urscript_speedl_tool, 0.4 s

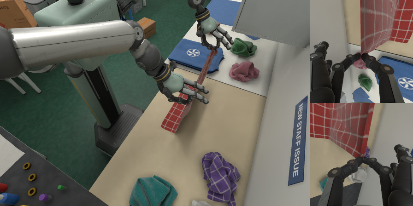R 93 507 372, 55 83 -10, 82 -56 -13, 0, tips 0 -6 142, 23 78 145, 0 6 145, -23 77 145. L 268 510 695, 45 84 -30, -70 54 47, 0, tips 0 9 146, 23 -78 145, 0 -7 147, -23 -77 145. Base. Camera 1592, -4 81 59, 100 4 0

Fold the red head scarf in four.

speedl(in_tool([-0.021, 0.017, 0.077, -0.05, 0.01, 0.00]), a=5) # right
rq_move(255) # right
set_thumb([0.000, 0.000, 0.000]) # right
set_index([0.000, 0.000, 0.000]) # right
set_middle([0.000, 0.000, 0.000]) # right
set_ring([0.000, 0.000, 0.000]) # right
speedl(in_tool([-0.005, -0.021, 0.079, 0.05, 0.00, 0.02]), a=5) # left
rq_move(255) # left
set_thumb([0.000, 0.000, 0.000]) # left
set_index([0.000, 0.000, 0.000]) # left
set_middle([0.000, 0.000, 0.000]) # left
set_ring([0.000, 0.000, 0.000]) # left
set_base([0.000, 0.000, 0.000])
